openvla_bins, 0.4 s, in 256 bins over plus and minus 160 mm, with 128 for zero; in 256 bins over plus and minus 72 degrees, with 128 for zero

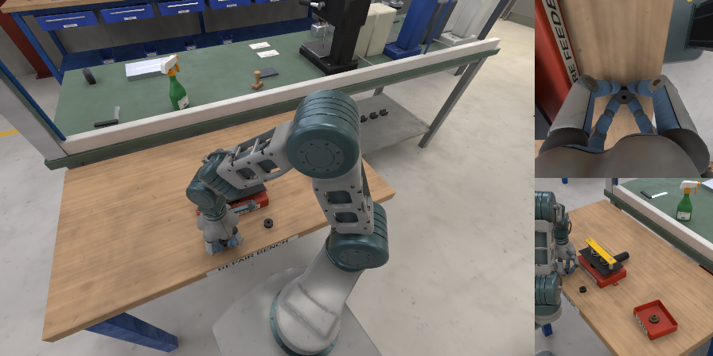R -131 187 717, 0 65 76, -39 70 -59, 23, tips 0 -21 157, 21 0 157, 0 21 158, -21 0 157. Base. Camera 688, 0 -65 -76

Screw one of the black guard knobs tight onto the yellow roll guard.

128 119 117 128 127 127 12 128 130 127 125 128 126 128 126 126 131 128 126 128 128 128
